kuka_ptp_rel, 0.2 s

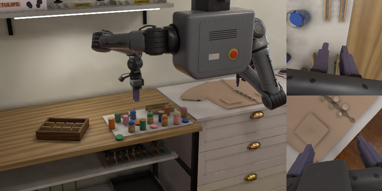R joints -24 13 14 136 61 -91 -25, 307 -471 149, 36 -31 -88, -64 -77 0, 94. L joints 84 30 -106 90 -71 -5 52, 494 168 103, 0 0 -100, 99 -14 0, 26. Torso joints 483. Camera -1267 833 812, 87 -35 -35, -38 -92 -2

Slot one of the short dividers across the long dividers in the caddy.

L: PTP_REL {A1 -1.04, A2 -7.22, A3 1.61, A4 -4.58, A5 -1.47, A6 -0.02, A7 5.03}
